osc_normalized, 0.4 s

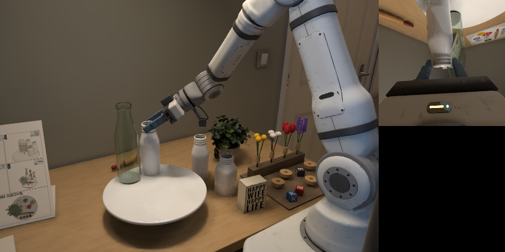R 592 205 253, 44 70 -56, -85 53 0, 52. Base. Camera -210 559 591, 79 -49 -37, -53 -85 0

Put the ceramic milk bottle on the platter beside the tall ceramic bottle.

[-0.072, -0.138, 0.145, -0.048, 0.022, 0.014, -0.20, 0.000, 0.000, 0.000]
